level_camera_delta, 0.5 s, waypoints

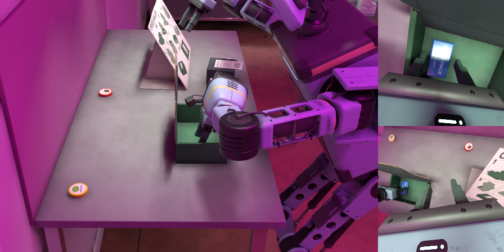R -2 569 1536, -53 81 -24, -41 0 91, 45. L 46 836 1226, -33 94 -1, -3 0 100, 64. Base. Camera 888, 1 54 84, 100 -2 0

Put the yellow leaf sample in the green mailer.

R390583525501543506518 L479436419499501512503 B500500500
